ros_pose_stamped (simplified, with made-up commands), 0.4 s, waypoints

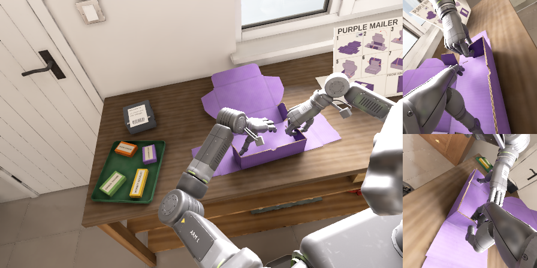R 507 -167 31, 0 1 -100, 17 99 1, 0, tips 17 42 104, 19 56 107, 7 45 63, -10 43 56, -22 42 51. L 532 -19 29, 0 -1 -100, -29 96 -1, 96, tips 14 36 106, 21 -130 107, 6 -124 112, -13 -131 104, -30 -124 85. Base. Camera 37 274 770, 65 -12 -75, -33 -93 -14
right_pose: {position: {x: 0.5067, y: -0.1675, z: 0.0309}, orientation: {x: -0.086, y: -0.996, z: -0.004, w: 0.001}}
right_gripper: {position: 0.0000}
right_thumb: {thumb_x: 0.0166, thumb_y: 0.0420, thumb_z: 0.1042}
right_index: {index_x: 0.0187, index_y: 0.0564, index_z: 0.1071}
right_middle: {middle_x: 0.0066, middle_y: 0.0452, middle_z: 0.0625}
right_ring: {ring_x: -0.0101, ring_y: 0.0425, ring_z: 0.0559}
right_little: {little_x: -0.0217, little_y: 0.0415, little_z: 0.0512}
left_pose: {position: {x: 0.5315, y: -0.0191, z: 0.0288}, orientation: {x: -0.146, y: 0.989, z: -0.003, w: 0.000}}
left_gripper: {position: 0.0960}
left_thumb: {thumb_x: 0.0139, thumb_y: 0.0357, thumb_z: 0.1057}
left_index: {index_x: 0.0208, index_y: -0.1299, index_z: 0.1074}
left_middle: {middle_x: 0.0059, middle_y: -0.1236, middle_z: 0.1125}
left_ring: {ring_x: -0.0126, ring_y: -0.1309, ring_z: 0.1044}
left_little: {little_x: -0.0304, little_y: -0.1241, little_z: 0.0846}
base: {forward: 0.0000, left: 0.0000, turn_left: 0.000}

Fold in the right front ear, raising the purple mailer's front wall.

right_pose: {position: {x: 0.5056, y: -0.1678, z: 0.0266}, orientation: {x: -0.087, y: -0.996, z: -0.002, w: 0.001}}
right_thumb: {thumb_x: 0.0214, thumb_y: 0.0591, thumb_z: 0.0920}
right_index: {index_x: 0.0226, index_y: 0.0392, index_z: 0.0954}
right_middle: {middle_x: 0.0066, middle_y: 0.0443, middle_z: 0.0635}
right_ring: {ring_x: -0.0107, ring_y: 0.0431, ring_z: 0.0552}
right_little: {little_x: -0.0213, little_y: 0.0415, little_z: 0.0513}
left_pose: {position: {x: 0.5441, y: 0.0360, z: 0.1136}, orientation: {x: -0.114, y: 0.993, z: -0.034, w: 0.004}}
left_thumb: {thumb_x: 0.0144, thumb_y: 0.0370, thumb_z: 0.1055}
left_middle: {middle_x: 0.0039, middle_y: -0.1303, middle_z: 0.1082}
left_ring: {ring_x: -0.0126, ring_y: -0.1304, ring_z: 0.1040}
left_little: {little_x: -0.0306, little_y: -0.1255, little_z: 0.0836}
base: {forward: 0.0001, left: 0.0000, turn_left: 0.000}
